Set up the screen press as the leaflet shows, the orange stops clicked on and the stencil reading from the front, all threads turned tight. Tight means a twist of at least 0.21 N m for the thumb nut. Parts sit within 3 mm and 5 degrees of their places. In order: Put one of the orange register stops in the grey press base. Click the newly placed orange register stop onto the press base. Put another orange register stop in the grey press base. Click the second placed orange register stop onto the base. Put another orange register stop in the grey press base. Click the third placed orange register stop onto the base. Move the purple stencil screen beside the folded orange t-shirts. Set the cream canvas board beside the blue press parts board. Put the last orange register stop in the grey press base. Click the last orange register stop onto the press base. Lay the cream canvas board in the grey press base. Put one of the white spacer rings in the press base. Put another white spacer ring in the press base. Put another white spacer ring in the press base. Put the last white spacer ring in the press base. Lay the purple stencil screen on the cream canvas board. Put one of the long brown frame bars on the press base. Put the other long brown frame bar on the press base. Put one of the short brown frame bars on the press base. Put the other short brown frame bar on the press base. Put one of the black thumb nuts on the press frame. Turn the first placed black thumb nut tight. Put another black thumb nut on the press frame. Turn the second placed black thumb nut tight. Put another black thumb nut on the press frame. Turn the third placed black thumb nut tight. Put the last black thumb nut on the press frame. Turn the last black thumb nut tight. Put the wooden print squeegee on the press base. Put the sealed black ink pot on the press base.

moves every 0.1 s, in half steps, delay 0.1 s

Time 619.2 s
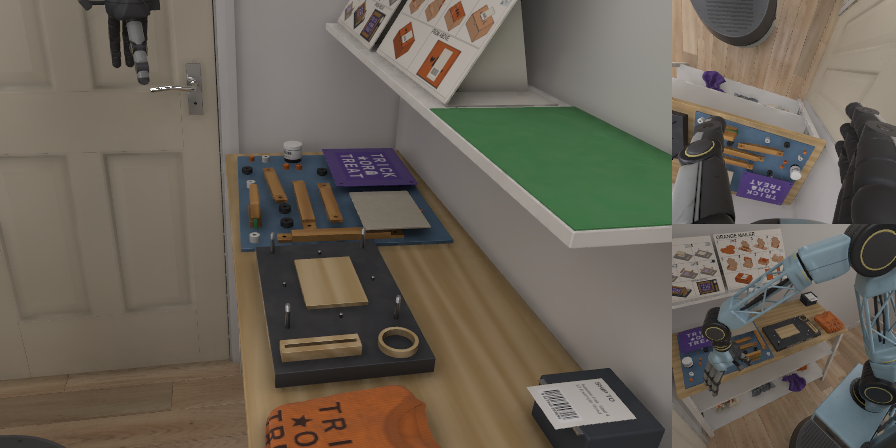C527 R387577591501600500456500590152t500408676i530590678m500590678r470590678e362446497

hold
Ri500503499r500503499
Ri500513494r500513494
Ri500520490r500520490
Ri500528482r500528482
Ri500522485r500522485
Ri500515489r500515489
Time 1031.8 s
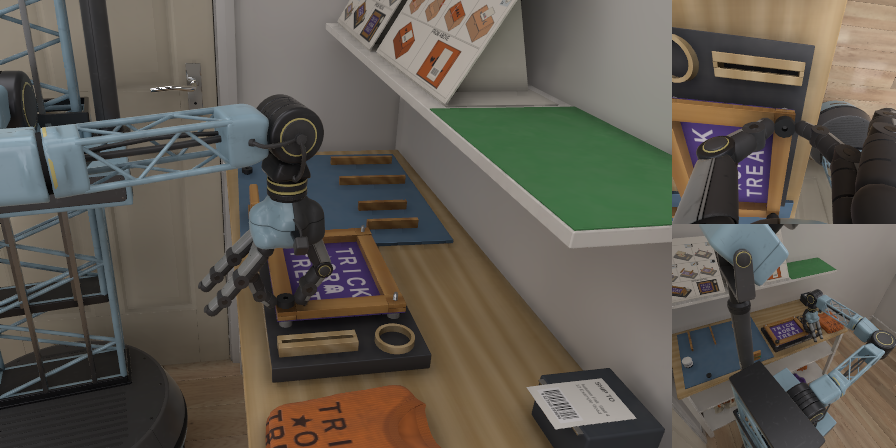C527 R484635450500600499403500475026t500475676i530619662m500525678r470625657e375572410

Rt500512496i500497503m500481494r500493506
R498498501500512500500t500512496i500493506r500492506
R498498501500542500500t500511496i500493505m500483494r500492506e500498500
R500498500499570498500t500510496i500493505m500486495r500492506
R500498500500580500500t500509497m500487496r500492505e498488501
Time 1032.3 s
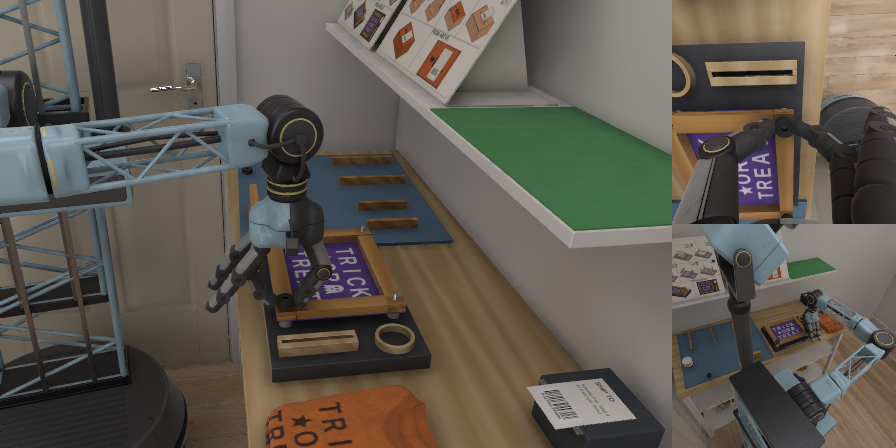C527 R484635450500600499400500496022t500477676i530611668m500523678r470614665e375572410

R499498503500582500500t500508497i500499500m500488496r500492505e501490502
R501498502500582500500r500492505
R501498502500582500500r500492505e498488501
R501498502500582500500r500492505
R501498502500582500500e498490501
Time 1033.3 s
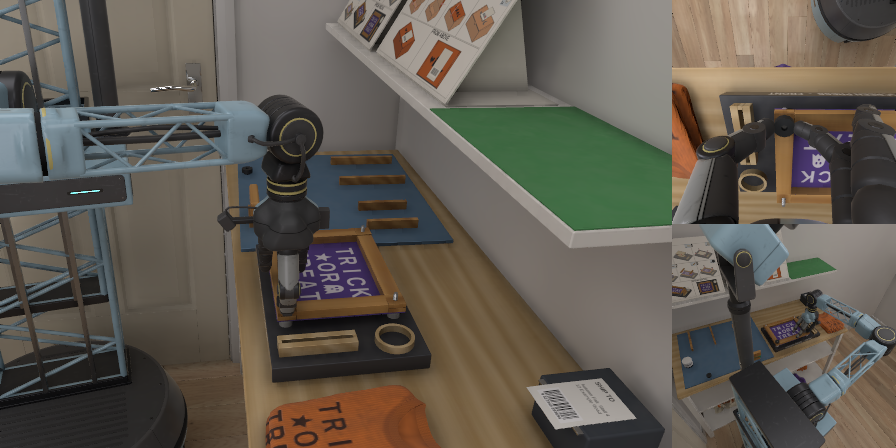C527 R484635450500600498494502600023t500476676i530602674m500522677r470598675e375564411

R501500502500582500500t500510497e499484503
R501498502500584500500m500489496
R503498501502584499500e500482504
R503500501502582499500t500509497m500490497e500482504
R503498501500582500500t500509497m500491497e500482504
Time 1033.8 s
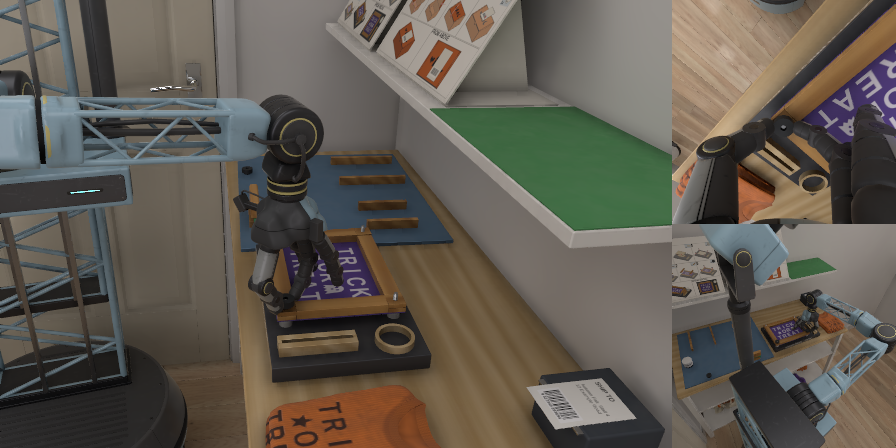C527 R484635450500600499566501575022t500476676i530603673m500522677r470598675e375560412

R503498501500582500500e500482504
R503500501499582498500m500492497e500482504
R503500501499582498500
R503500501500582500500t500509497e499478505
R503498501502582499500
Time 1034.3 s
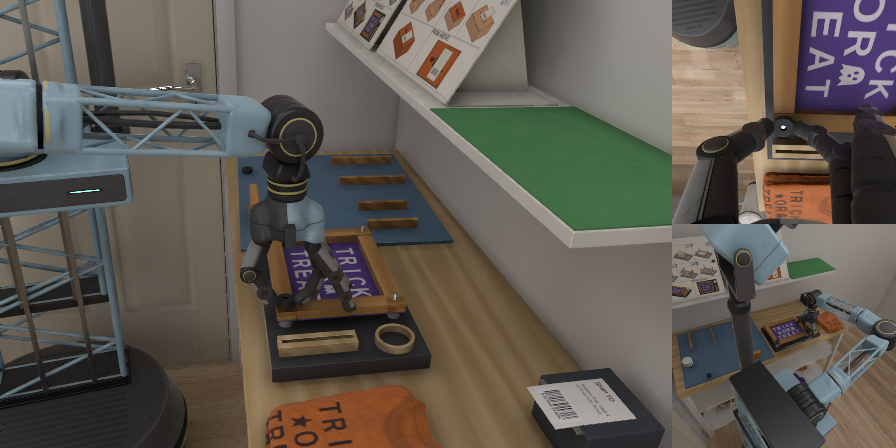C527 R484635450500600498600500508023t500475676i530603673m500521677r470598675e375554413

R502498499502582499500e499480505
R503498501499582498500e501482506
R503500501499582498500t500511496m500491497
R503500501500582500500t500511497m500490497e501474509
R502498499500582500500e501476509
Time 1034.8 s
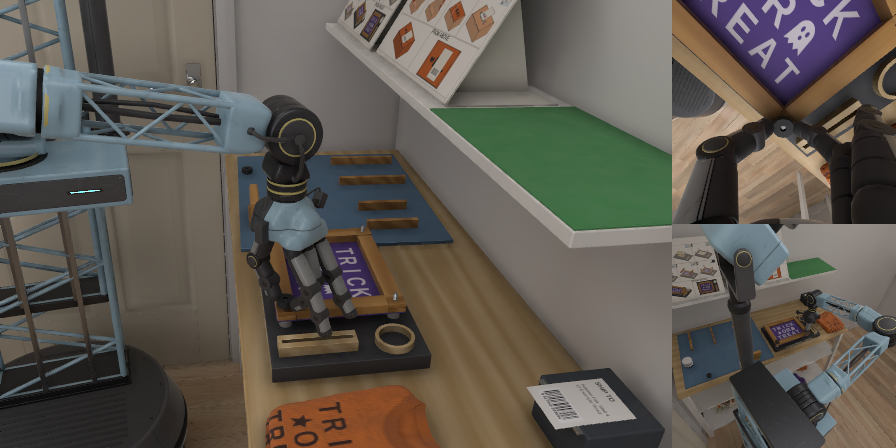C527 R484635450500600498577499436023t500475676i530603673m500522677r470598675e375548415

R502498499499584498500t500511497
R503498501499586498500e502472511
R503500501502586499500t500509497m500491497
R502500499502586499500m500491497e503472512
R502498499499586498500t500507498m500493498e504472514
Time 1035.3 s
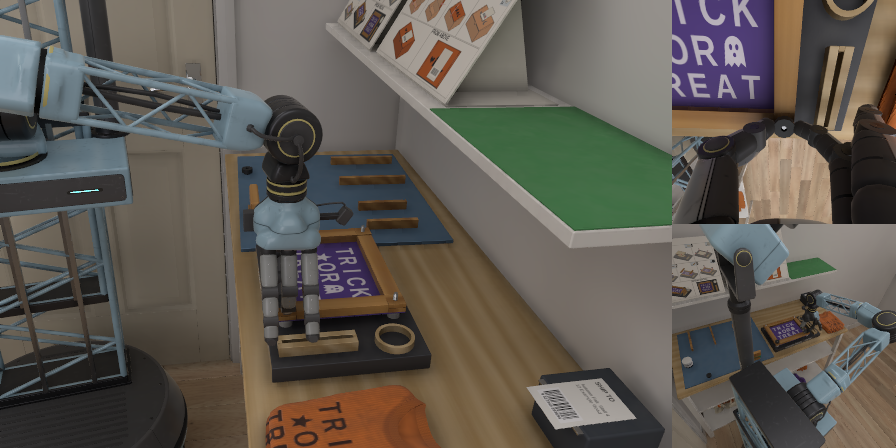C527 R484635450500600499509499400023t500476676i530603673m500522678r470598675e376540418

R502500499499584498500t500506498
R502500499500584500500m500493498e506468518
R502500499500586500500t500504499i500504498m500495499
R502500499500586500500t500501500i500501499m500498500e507468519
R500498500500586500500t500499500i500500499m500499500
